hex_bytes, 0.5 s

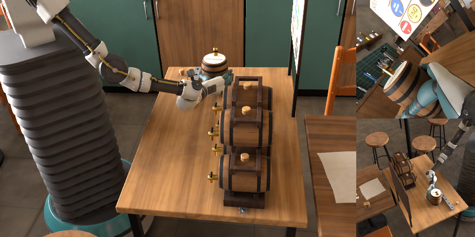R 76 834 1392, 8 9 99, 100 -1 -8, 96, tips 15 -20 120, 21 111 122, 4 109 124, -12 110 120, -28 102 103. Base. Camera 918, -6 60 79, 100 10 0

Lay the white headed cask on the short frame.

8008008008008008000C780DA4181A8016C183C80174F80B80178C8118077C4827800800800
